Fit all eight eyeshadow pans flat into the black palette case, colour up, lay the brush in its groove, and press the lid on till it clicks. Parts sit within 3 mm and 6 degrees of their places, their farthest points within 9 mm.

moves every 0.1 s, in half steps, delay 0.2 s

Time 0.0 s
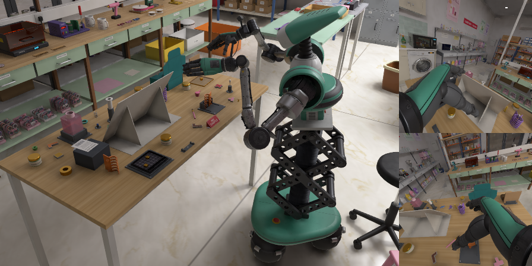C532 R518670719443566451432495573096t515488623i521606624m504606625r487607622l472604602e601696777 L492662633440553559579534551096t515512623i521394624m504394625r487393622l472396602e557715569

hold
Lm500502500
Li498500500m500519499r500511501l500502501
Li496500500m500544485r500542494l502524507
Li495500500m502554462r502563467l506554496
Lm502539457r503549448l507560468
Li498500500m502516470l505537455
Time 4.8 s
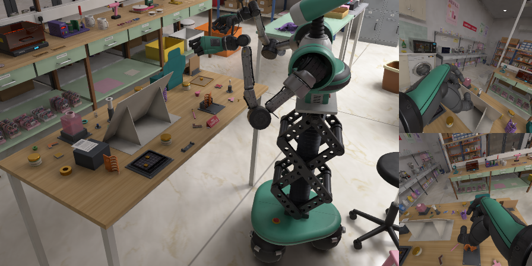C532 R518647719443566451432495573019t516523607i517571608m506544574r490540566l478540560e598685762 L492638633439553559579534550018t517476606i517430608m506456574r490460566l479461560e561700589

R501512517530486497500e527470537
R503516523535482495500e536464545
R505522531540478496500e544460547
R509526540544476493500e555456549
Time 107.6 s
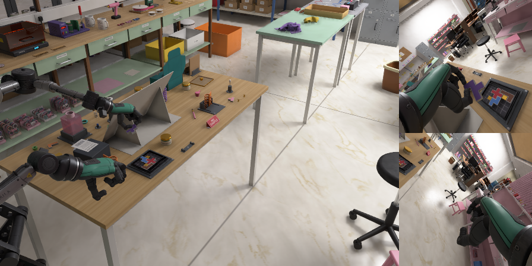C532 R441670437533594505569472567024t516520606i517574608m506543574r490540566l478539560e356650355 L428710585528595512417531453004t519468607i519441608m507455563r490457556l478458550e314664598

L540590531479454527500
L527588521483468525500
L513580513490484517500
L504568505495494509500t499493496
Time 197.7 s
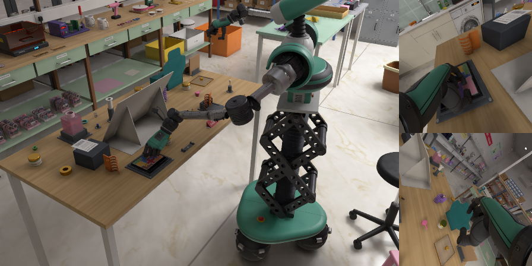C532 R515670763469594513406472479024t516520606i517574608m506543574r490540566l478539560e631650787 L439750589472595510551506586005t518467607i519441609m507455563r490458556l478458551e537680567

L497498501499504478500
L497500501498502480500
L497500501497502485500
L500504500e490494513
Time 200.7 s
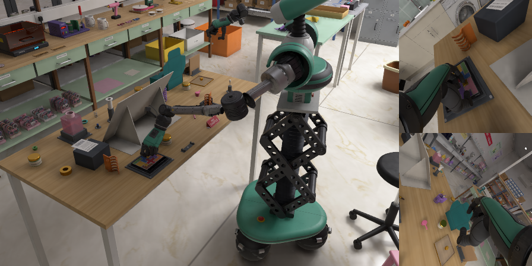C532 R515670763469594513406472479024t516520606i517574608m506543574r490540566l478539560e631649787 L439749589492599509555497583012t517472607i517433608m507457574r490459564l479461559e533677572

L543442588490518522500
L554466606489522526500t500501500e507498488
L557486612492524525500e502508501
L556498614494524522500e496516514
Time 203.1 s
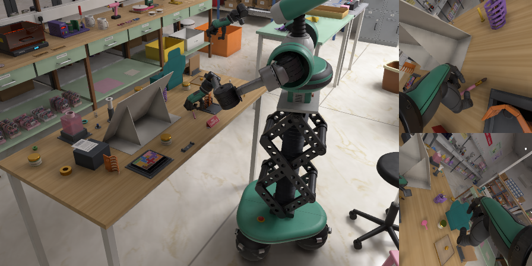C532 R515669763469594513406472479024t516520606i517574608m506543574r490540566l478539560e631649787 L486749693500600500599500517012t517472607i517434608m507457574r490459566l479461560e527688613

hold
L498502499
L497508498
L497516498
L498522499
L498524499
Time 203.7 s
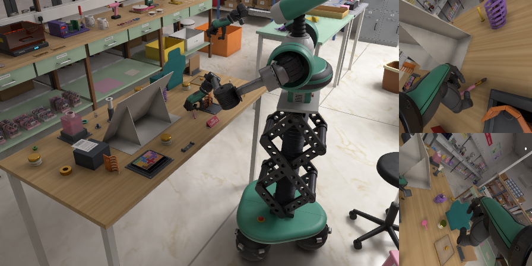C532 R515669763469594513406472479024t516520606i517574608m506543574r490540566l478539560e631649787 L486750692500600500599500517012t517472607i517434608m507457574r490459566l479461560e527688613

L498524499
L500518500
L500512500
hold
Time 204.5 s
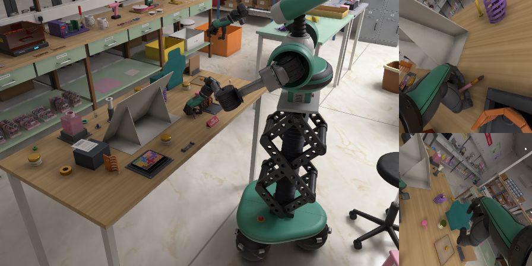C532 R515669763469594513406472479024t516520606i517574608m506543574r490540566l478539560e631649787 L485756692500600501599500517012t517472606i517434607m507457574r490459566l479461560e529690614

L500490500t501495500i501505500
hold
Lt500497500i500505500
Li500505500
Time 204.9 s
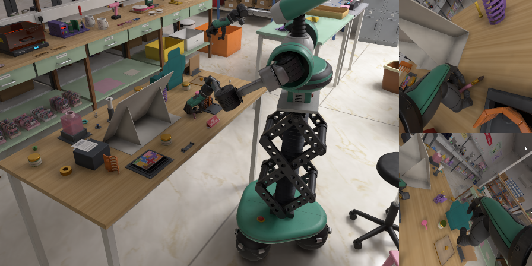C532 R515670763469594513406472479024t516520606i517574608m506543574r490540566l478539560e631649787 L486755693500600501599500517007t518469607i518437608m507457574r490459566l479461560e529690614

Lt500498500i501505500
Lt500498500i501505500
Lt500497500i500505500
L500498500t500497500i500505500
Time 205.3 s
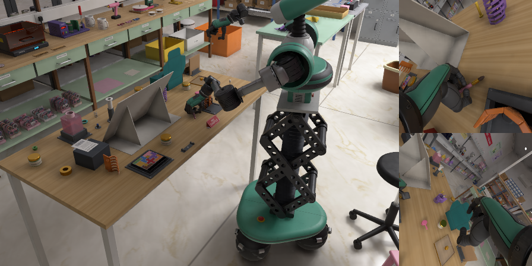C532 R515669763469594513406472479024t516520606i517574608m506543574r490540566l478539560e631649787 L486755693500600501599500517001t518466607i519443608m507457574r490459566l479461560e529690614

Lt500500499i500501499
Lt501497497i501504497m500500499r500500499l500500499
Lt501494495i502506495m500500497r500500497l501500497
Lt501492496i502507496
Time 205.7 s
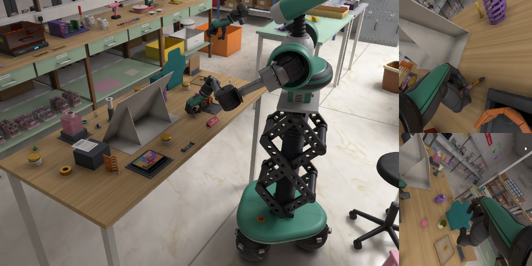C532 R515669763469594513406472479024t516520606i517574608m506543574r490540566l478539560e631649787 L486755693500600500599500517000t517466607i519446608m507457574r490459566l479461560e529690614

Lt500491496i501508496m500500497r500500497l501499497
Lm500500497r500500497
Lm500500497l500500498
Lm500500497r500500497l500500498
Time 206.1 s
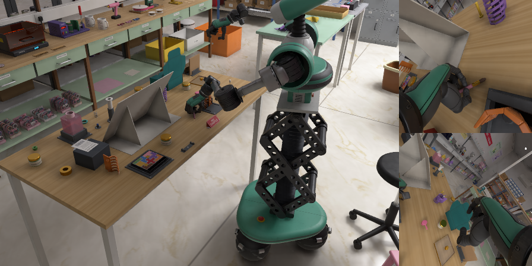C532 R515670763469594513406472479024t516520606i517574608m506543574r490540566l478539560e631649787 L486755693500600501599500517000t517465606i519446608m507456570r490459562l479460556e529690614

hold
L500498500t502491496i502509495m500500497r500499497l500499498
L499486497
L497470489m500500497l500499498
L491446469500504500500m500499498r499499499e484472460
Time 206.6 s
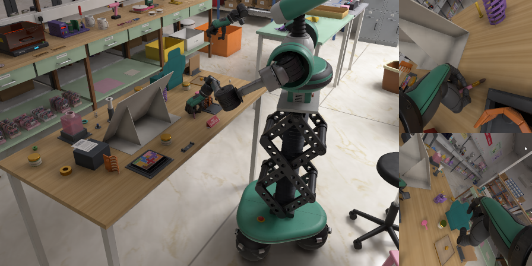C532 R515670763469594513406472479024t516520606i517574608m506543574r490540566l478539560e631649787 L486755693500600500599500517000t517465607i519446609m507456567r491459558l479460553e529690614

L483430446500510500500e480462432
L473436416500516500500e487462404
L465456394499518497500m500499499r500499499e500466386
L461474382499520497500e513468380
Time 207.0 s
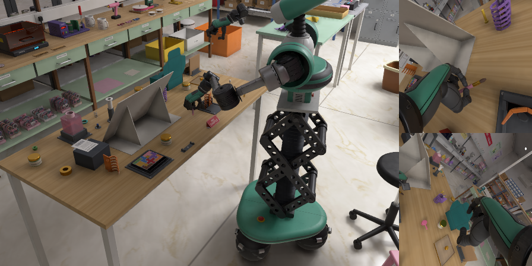C532 R515669763469594513406472479024t516520606i517574608m506543574r490540566l478539560e631649787 L484744686500600501599500514000t518465607i520446609m507456564r490458557l478459552e526685606

L463492378501522498500e525470383
L463500378500522500500e536468389
L461500377500522500500e543468400
L461500377500520500500e546464411
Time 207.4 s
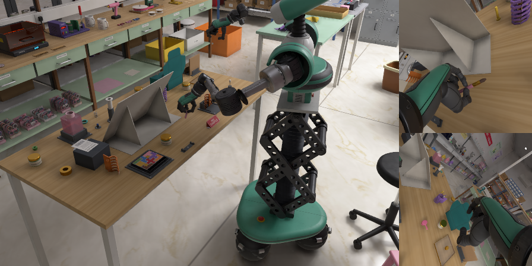C532 R515670763469594513406472479024t516520606i517574608m506543574r490540566l478539560e631649787 L476738662501600500600499499000t518465607i520446609m507455563r490457556l478459551e528678581

L463500378500520500500
L462500380502522501500
L461502377503522499500
L461500377501522498500
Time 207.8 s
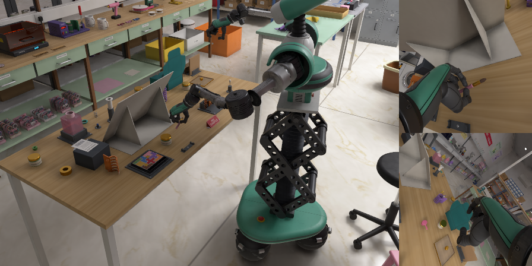C532 R515669763469594513406472479024t516520606i517574608m506543574r490540566l478539560e631649787 L468738636500600500599500483000t518465607i520446609m507455563r490457556l478459551e538671562

L461498377500522500500
L460498379499522502500
L461500377499522502500
L462504380500522500500
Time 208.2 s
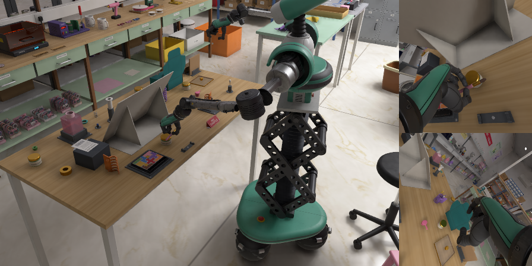C532 R515670763469594513406472479024t516520606i517574608m506543574r490540566l478539560e631649787 L460739610501600501595499467000t518465607i520446609m507455563r490457556l478459551e546665552

L463508383502520501500
L468524400500518500500
L476534423499516502500
L485536451499510502500e482518519
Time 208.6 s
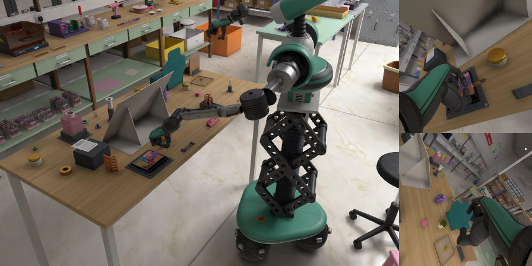C532 R515669763469594513406472479024t516520606i517574608m506543574r490540566l478539560e631649787 L452739584501600501589500454000t518465607i520446609m507455563r490457556l478459551e549664550

L493528473500506500500
L496514491
L500508496
hold
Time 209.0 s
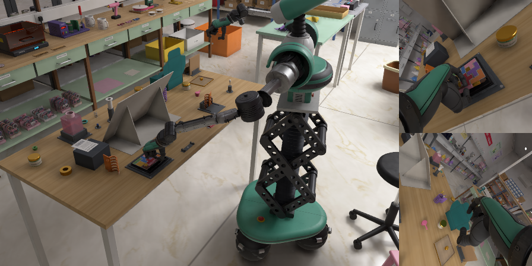C532 R515669763469594513406472479024t516520606i517574608m506543574r490540566l478539560e631649787 L448746572500600501585500447000t518465607i520446609m507455563r490457556l478459551e545668554

hold
hold
L498502499503500499500
L496506500508498495500
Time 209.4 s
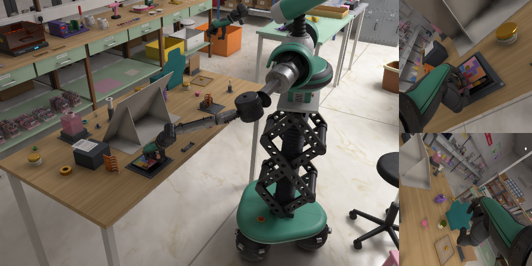C532 R515669763469594513406472479024t516520606i517574608m506543574r490540566l478539560e631649787 L448747572501600501584500446000t518465607i520446609m507455563r490457556l478459551e545669554

L497510501510498494500
L497510501509498496500
L500512500
L500510500503500499500
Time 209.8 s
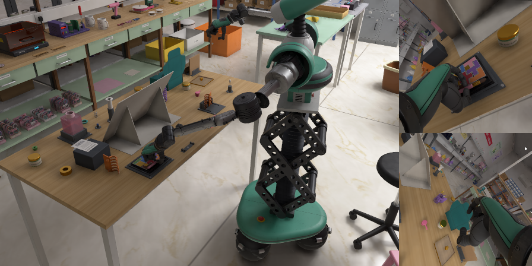C532 R515670763469594513406472479024t516520606i517574608m506543574r490540566l478539560e631649787 L448749572503600506585500447000t518465607i520446609m507455563r490457556l478459551e543671556

L500510500
L500510500
L500512500
L500500500t502492496i500508494
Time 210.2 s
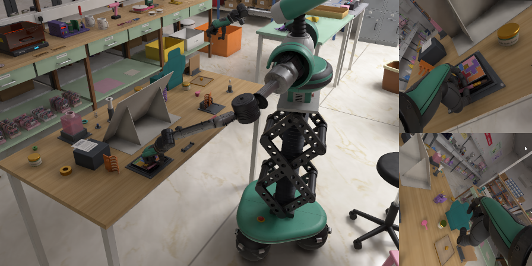C532 R515669763469594513406472479024t516520606i517574608m506543574r490540566l478539560e631649787 L448751572504600508585501448000t518465607i520446609m507455563r490457556l478459551e542673558

hold
hold
Lt500494497i501505499
hold
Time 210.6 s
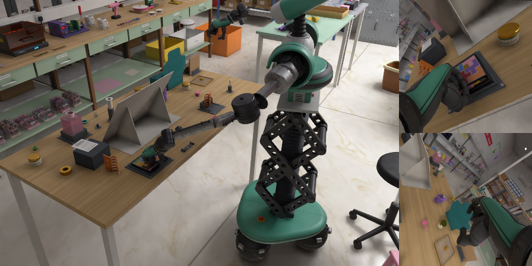C532 R515670763469594513406472479024t516520606i517574608m506543574r490540566l478539560e631649787 L447751572504600508585501448000t519462605i520450605m507455563r490457556l478459551e542673558

Lt500494497i501505498
Lt500492497i500506497
R499502502t500502500i500498499 L500496500t500495498i500503498m500500498r500499498l500499499
R496506507i500497499r500500499l501500499 L500484500t499499499i498500500m499500500r500499500
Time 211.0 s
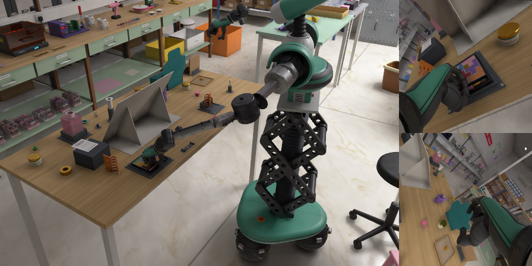C532 R515669763469594513406472479024t516520606i517574608m506543574r490540566l478539560e631649787 L448751572504600508585501447000t518461606i521451606m507455563r490457556l478459551e542673558

R491518520499502497500t500499500i500499500r500501500l501500500 L503464502i498499500m500501503r500501502l500501501
R482540543499506495500t500501500i500498500r500501500 L506440510499500502500m500501505r500501503l501501503
R472562567499508495500i500500501r500500501 L512420528500502504500t500499500i500499500m500500502l500501501
R460578590499510497500i500501500 L523412555498506508500t500506503i499491502m500500503r500501502l500500502
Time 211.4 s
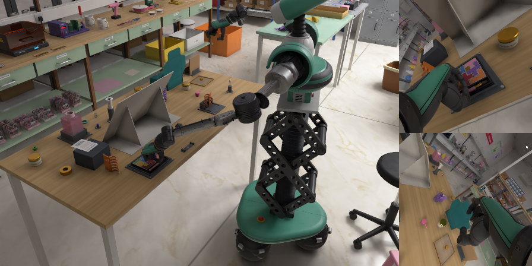C532 R513672766471595513406474480022t516520606i517572608m506543574r490540566l479539560e630649787 L448746572504600508585501447000t517462606i520450607m506455564r490458557l478459551e543671556

R453586607500512500500i500501500 L534410580496508514500t497517504i497479503m500499504r500503504l501503503
R451588615499514497500 L542412602498512520500t497520502i496474502m500501507r500502506l501502506
R451590610494514490500 L548420615498514522500t498516501i497481500m500500506l500501503
R455588596489512479500 L552438621498514522500t501510500m500501504r500499503l500500502
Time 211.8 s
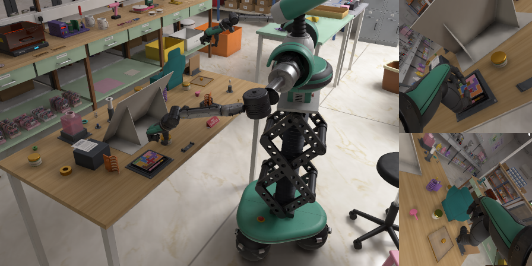C532 R504689785475596514404476488021t516522606i517572608m506543574r490540567l479539560e625651787 L453728585495600505582507444013t516473609i518434610m506455569r490460561l479461555e551662548

R462586575483510474500 L552460621498512522500t501504499r500500502l500500502
R474586548483506474500e415516482 L551482618498512522500r500500502
R486586524485502477500 L549496610499512521500
R494584510492502486500 L541502592501510517500
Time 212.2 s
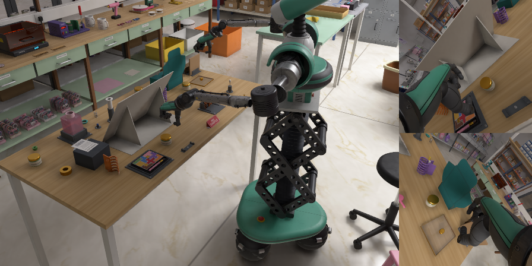C532 R496708803491599505400491497021t516522606i517572608m506543574r490540567l479539560e609656786 L463716610479598504575519436032t516485609i515420609m506456574r490460565l478461559e557657544

R501586503 L531500569501508514500
R502588501500500500500 L518504541
R500584500500500500500 L508506518501502503500
R499576497
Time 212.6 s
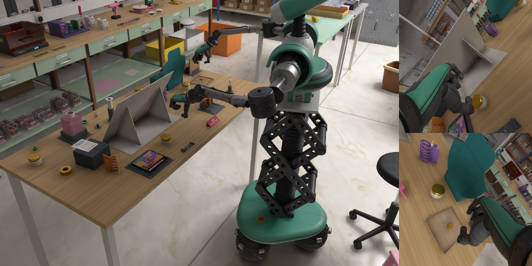C532 R495727805500600500400500498021t516522606i517572608m506543574r490540567l479539560e598661782 L470716628467594505567527431032t516485608i515420609m506456574r490460566l478461559e555659545

R501564498
R502544501 L501502498
R500526500
R500512500
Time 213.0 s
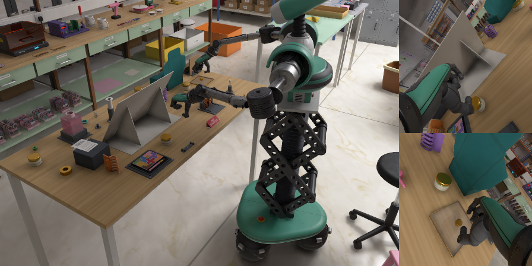C532 R495742805501600500400501498021t516522606i517572608m506543574r490540567l479539560e594668779 L470717630467594506567528431032t516485608i515420609m506456574r490460566l478461559e554660545

R500504500
hold
hold
R498504499
R498512499 L500498500
